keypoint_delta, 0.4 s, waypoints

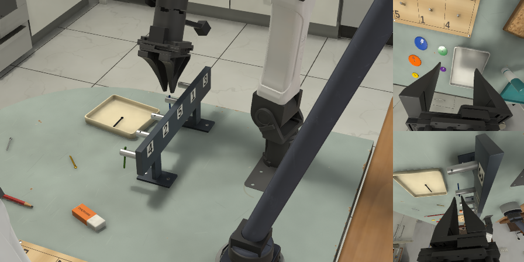R -57 635 1048, -16 91 -39, 92 0 -38, 12. L -416 617 555, 6 100 7, -41 9 -91, 75. Camera 727, -1 58 82, 100 1 0

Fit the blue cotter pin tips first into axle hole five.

R501508496501501502501502502 L500500500
